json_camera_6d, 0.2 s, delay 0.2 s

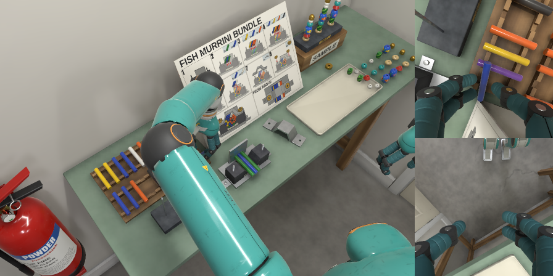R 472 67 886, 0 57 82, -99 9 -6, 50, tips 0 -34 146, 12 33 147, -12 33 147. L -22 34 1040, -11 68 73, -85 -45 29, 19, tips 0 19 145, 12 -18 147, -12 -17 146. Base. Camera 933, 0 -57 -82
{"right": {"position": [0.472, 0.067, 0.886], "rotation": [0.109, 0.818, -0.565, -0.994, 0.091, -0.060], "gripper": 0.050, "thumb": [0.000, -0.034, 0.146], "index": [0.012, 0.033, 0.147], "middle": [-0.012, 0.033, 0.147]}, "left": {"position": [-0.022, 0.034, 1.040], "rotation": [-0.521, 0.582, -0.624, -0.846, -0.447, 0.290], "gripper": 0.019, "thumb": [0.000, 0.019, 0.145], "index": [0.012, -0.018, 0.147], "middle": [-0.012, -0.017, 0.146]}, "base": [0.000, 0.000, 0.000]}

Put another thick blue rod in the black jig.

{"right": {"position": [0.472, 0.067, 0.886], "rotation": [0.109, 0.818, -0.565, -0.994, 0.090, -0.061], "gripper": 0.050, "thumb": [0.000, -0.034, 0.146], "index": [0.012, 0.033, 0.147], "middle": [-0.012, 0.033, 0.147]}, "left": {"position": [-0.029, 0.040, 1.036], "rotation": [-0.579, 0.365, -0.729, -0.790, -0.471, 0.391], "gripper": 0.019, "thumb": [0.000, 0.019, 0.145], "index": [0.012, -0.018, 0.147], "middle": [-0.012, -0.018, 0.147]}, "base": [0.000, 0.000, 0.000]}
